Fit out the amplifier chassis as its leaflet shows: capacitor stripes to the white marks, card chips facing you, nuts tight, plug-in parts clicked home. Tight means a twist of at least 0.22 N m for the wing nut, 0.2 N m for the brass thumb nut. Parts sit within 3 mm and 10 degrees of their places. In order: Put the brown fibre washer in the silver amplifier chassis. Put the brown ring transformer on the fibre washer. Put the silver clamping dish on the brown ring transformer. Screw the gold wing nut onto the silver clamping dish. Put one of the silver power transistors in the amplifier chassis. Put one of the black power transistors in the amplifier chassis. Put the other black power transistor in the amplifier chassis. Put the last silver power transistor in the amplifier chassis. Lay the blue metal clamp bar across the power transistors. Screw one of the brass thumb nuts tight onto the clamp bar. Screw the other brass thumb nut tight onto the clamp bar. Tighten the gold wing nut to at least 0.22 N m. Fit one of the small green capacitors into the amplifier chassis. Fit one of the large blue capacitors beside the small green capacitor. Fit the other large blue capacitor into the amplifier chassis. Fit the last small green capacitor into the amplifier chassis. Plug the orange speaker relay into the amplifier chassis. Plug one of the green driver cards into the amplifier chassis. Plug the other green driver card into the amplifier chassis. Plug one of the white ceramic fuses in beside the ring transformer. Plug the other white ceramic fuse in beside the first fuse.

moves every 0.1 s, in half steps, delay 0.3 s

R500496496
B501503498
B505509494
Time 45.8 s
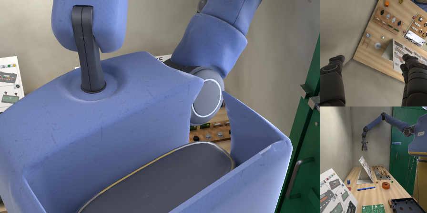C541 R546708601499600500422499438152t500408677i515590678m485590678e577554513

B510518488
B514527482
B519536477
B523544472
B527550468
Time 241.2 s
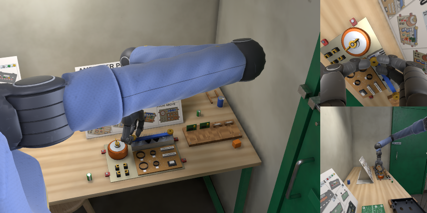C541 R469782528499600500534500594013t500481659i515516660m485516660e554653476

R499498498500476500500t500499500i500501500m500501500
R499498498500454500500t500498500i500502500m500502500e501492502
R499498498500428500500t500497500i500504500m500504500
R499496498500410500500t500496500i500504500
R498496496500404500500t500498500m500503500
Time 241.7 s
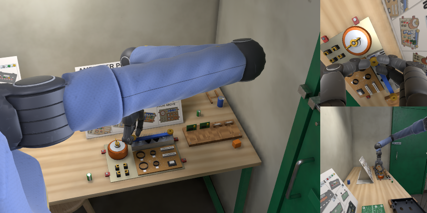C541 R470782528499600500518501598014t500480659i515517660m485517659e554653476

R498496496502402499500
R499498498502402499500
R499498498500402500500e502496499
R499498498500402500500
R499496498500400500500
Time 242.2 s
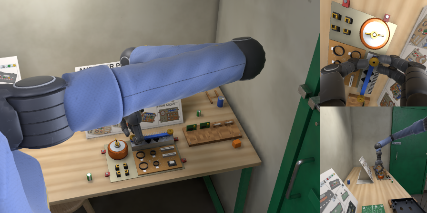C541 R470782528499600500438500578021t500477659i515521660m485521660e554652476

R499496498500400500500
R497496499500402500500e499494503
R498498496500402500500
R497496499500402500500
R498498496500402500500
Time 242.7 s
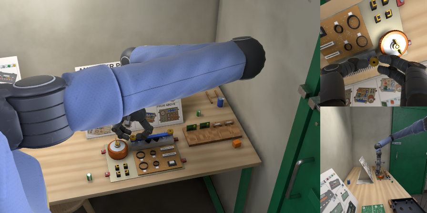C541 R470782528499600499400499500021t500477659i515521660m485521660e554652477

R499496498501402502500
R499498498501402502500e502492499
R499496498502402499500
R496496497502400499500
R498498496500400500500
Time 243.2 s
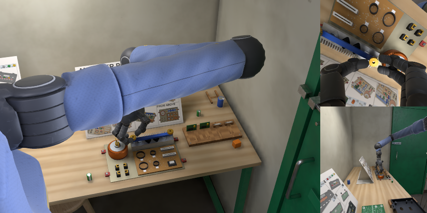C541 R470782529499600499444499417021t500477659i515521660m485521660e554651477

R499498498500402500500
R499496498500402500500
R498496496500402500500e504496498
R498496496501402502500
R498496496503402501500
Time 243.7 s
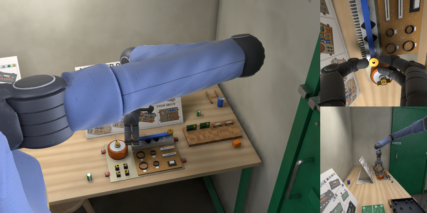C541 R469782529499600499522500402021t500477659i515521660m485521660e554651477

R499496498502402499500e502496499
R499498498500402500500
R497498499500402500500
R498498496500400500500
R498496496500400500500e499494503
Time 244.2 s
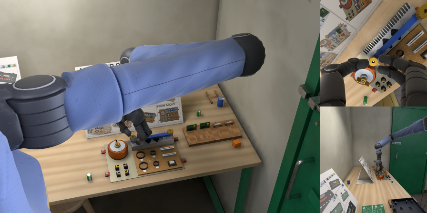C541 R469782529499600500590501456021t500477659i515521660m485521660e554650478

R500496496500402500500
R499496498501402502500
R499498498501414502500
R499498498502450499500
R498496496502482499500
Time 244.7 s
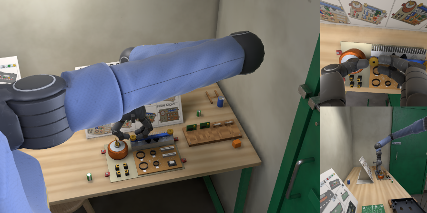C541 R469782528499600499591501542021t500477659i515521660m485521660e554649478

R498496496500498500500
hold
hold
R499498498500502500500t500507500i500495500m500496501
R499496498500506500500
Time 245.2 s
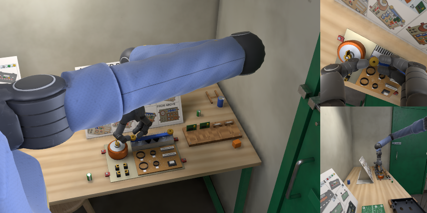C541 R469782528499600500579501562021t500477659i515521660m485521660e554649478

R499496498500518500500i500495500m500495500
R499496498500536500500t500500499i500500499m500499500
R499498498500562500500t500502497i500498498m500499498e498498501
R499498498500586500500t500503497i500497498m500498498
R498498501500598500500t500505498
R499496498499600498500t500505497i500496499m500498499
